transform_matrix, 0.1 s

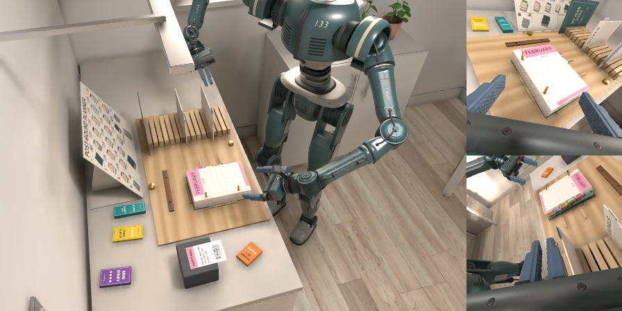R 340 -268 250, 33 78 -54, 77 -55 -33, 9. L 548 146 149, 24 -85 -46, -95 -30 7, 110. Base. Camera 1266 677 1199, -53 -46 -72, -67 74 2
right matrix: 0.549 0.768 0.329 0.340 0.306 -0.551 0.776 -0.268 0.777 -0.326 -0.538 0.250; gripper: 0.009
left matrix: 0.202 -0.950 0.239 0.548 -0.422 -0.304 -0.854 0.146 0.884 0.071 -0.463 0.149; gripper: 0.110
base: 0.000 0.000 0.000

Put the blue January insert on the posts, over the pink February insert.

right matrix: 0.471 0.813 0.343 0.313 0.436 -0.553 0.710 -0.315 0.767 -0.185 -0.615 0.226; gripper: 0.010
left matrix: 0.202 -0.950 0.239 0.548 -0.423 -0.304 -0.853 0.146 0.883 0.071 -0.463 0.149
